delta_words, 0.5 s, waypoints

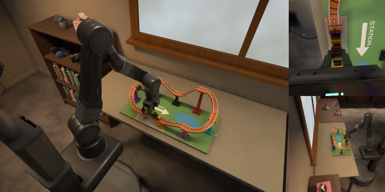R 21 802 694, -1 100 0, 52 0 86, 26. Base. Camera 1706, -2 70 72, 100 2 0

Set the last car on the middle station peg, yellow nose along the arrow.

R down 17 tipaway 0 close 26
